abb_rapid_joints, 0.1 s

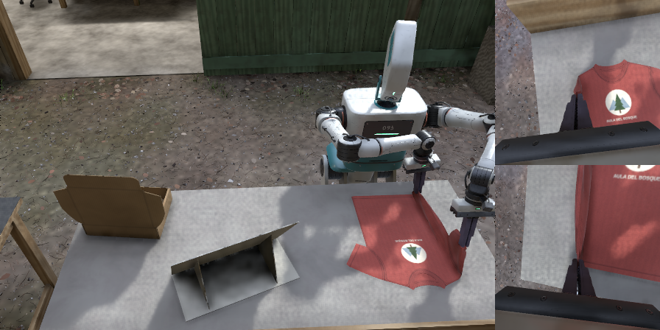R joints 104 -1 -89 102 -81 81 102, 317 118 849, 5 14 -99, 1 -99 -14, 3. L joints 119 20 -120 67 -67 71 40, 637 155 908, 29 -2 -96, 0 -100 2, 3. Torso joints 210. Base. Camera 1473 -596 2045, -75 0 -66, 2 100 -2
T_ROB_R: MoveAbsJ [104.2,-1.0,-89.0,101.6,-80.6,80.5,102.3], vmax, fine, tool0;
T_ROB_R: g_MoveTo 3.4;
T_ROB_L: MoveAbsJ [119.2,19.8,-120.3,66.5,-67.3,71.1,40.1], vmax, fine, tool0;
T_ROB_L: g_MoveTo 2.8;
Set_torso [210.2];
Set_base [0.0,0.0,0.0];

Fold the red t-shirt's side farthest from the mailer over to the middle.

T_ROB_R: MoveAbsJ [104.1,1.5,-88.7,104.7,-81.5,79.5,103.2], vmax, fine, tool0;
T_ROB_R: g_MoveTo 3.6;
T_ROB_L: MoveAbsJ [119.1,16.9,-119.4,64.7,-66.8,71.9,41.3], vmax, fine, tool0;
T_ROB_L: g_MoveTo 3.3;
Set_base [-0.1,0.0,0.0];
